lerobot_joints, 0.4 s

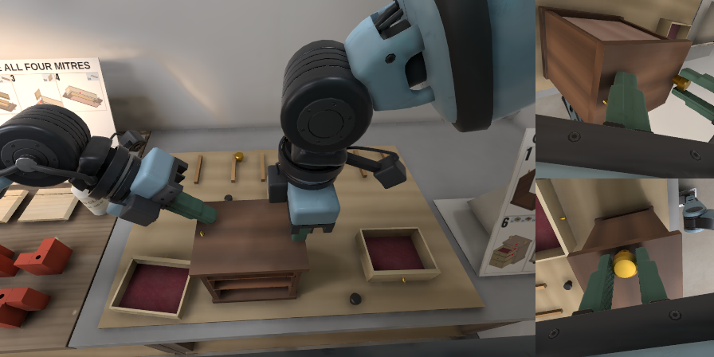R joints 160 15 -124 121 123 -55 172, 365 -59 197, -1 1 -100, -100 -1 1, 24. L joints 115 55 -91 128 -76 49 -113, 391 79 191, 0 -68 -73, -1 -73 68, 0. Torso joints 417. Base. Head -3 50. Camera 184 -5 520, 64 -3 -77, -5 -100 0
{"right_j1.pos": 159.7, "right_j2.pos": 15.5, "right_j3.pos": -124.3, "right_j4.pos": 121.5, "right_j5.pos": 122.8, "right_j6.pos": -55.2, "right_j7.pos": 171.8, "right_grip.pos": 22, "left_j1.pos": 114.8, "left_j2.pos": 55.0, "left_j3.pos": -90.5, "left_j4.pos": 128.3, "left_j5.pos": -75.6, "left_j6.pos": 48.7, "left_j7.pos": -113.4, "left_grip.pos": 0, "t1.pos": 416.9, "forward.pos": 0.0, "left.pos": 0.0, "turn_left.pos": 0.0, "pan.pos": -3.0, "tilt.pos": 50.1}

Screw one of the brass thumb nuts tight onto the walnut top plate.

{"right_j1.pos": 151.1, "right_j2.pos": 19.8, "right_j3.pos": -115.7, "right_j4.pos": 121.0, "right_j5.pos": 115.5, "right_j6.pos": -64.2, "right_j7.pos": 137.0, "right_grip.pos": 32, "left_j1.pos": 114.3, "left_j2.pos": 54.5, "left_j3.pos": -91.5, "left_j4.pos": 128.0, "left_j5.pos": -76.8, "left_j6.pos": 48.8, "left_j7.pos": -113.0, "left_grip.pos": 0, "t1.pos": 417.5, "forward.pos": 0.0, "left.pos": 0.0, "turn_left.pos": 0.0, "pan.pos": -3.1, "tilt.pos": 50.1}
